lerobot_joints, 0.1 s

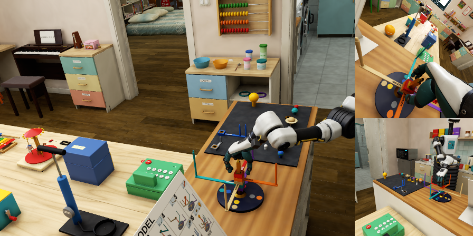R joints 39 -1 66 -27 -78 53, 627 -290 125, 6 6 -100, 62 -78 0, 51, tips 15 14 124, 23 80 126, 6 79 125, -10 41 60, -22 40 55. Torso joints 442. Base. Camera 1161 557 894, -31 -83 -46, -90 41 -13
{"j1.pos": 39.1, "j2.pos": -1.3, "j3.pos": 65.6, "j4.pos": -27.2, "j5.pos": -78.0, "j6.pos": 53.1, "grip.pos": 53, "thumb_x.pos": 15.1, "thumb_y.pos": 13.8, "thumb_z.pos": 124.2, "index_x.pos": 23.5, "index_y.pos": 79.7, "index_z.pos": 125.6, "middle_x.pos": 6.0, "middle_y.pos": 79.1, "middle_z.pos": 125.1, "ring_x.pos": -9.7, "ring_y.pos": 41.1, "ring_z.pos": 59.8, "little_x.pos": -21.9, "little_y.pos": 40.5, "little_z.pos": 54.8, "t1.pos": 442.5, "forward.pos": 0.0, "left.pos": 0.0, "turn_left.pos": 0.0}

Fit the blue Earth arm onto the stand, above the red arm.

{"j1.pos": 41.3, "j2.pos": -1.3, "j3.pos": 68.8, "j4.pos": -26.8, "j5.pos": -82.8, "j6.pos": 50.7, "grip.pos": 53, "thumb_x.pos": 15.1, "thumb_y.pos": 13.1, "thumb_z.pos": 124.2, "index_x.pos": 23.5, "index_y.pos": 80.0, "index_z.pos": 125.6, "middle_x.pos": 5.9, "middle_y.pos": 79.5, "middle_z.pos": 125.0, "ring_x.pos": -10.2, "ring_y.pos": 41.0, "ring_z.pos": 64.6, "little_x.pos": -20.9, "little_y.pos": 39.6, "little_z.pos": 58.2, "t1.pos": 442.5, "forward.pos": 0.0, "left.pos": 0.1, "turn_left.pos": 0.0}
